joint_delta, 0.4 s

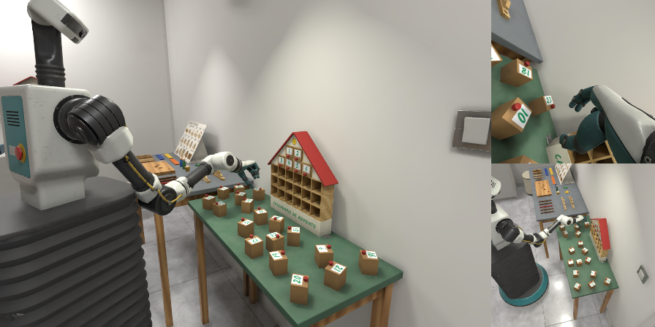R joints 34 -8 77 -21 -43 -13, 695 -214 121, 44 -35 -83, 90 24 38, 53, tips 15 13 125, 23 81 125, 6 81 125, -10 41 66, -22 39 60. Torso joints 284. Base. Camera -318 -856 506, 80 54 -24, 56 -83 -2

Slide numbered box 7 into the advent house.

R570465345336508804501t500500500i500500500m500500500r500500499l500500500 B500500500
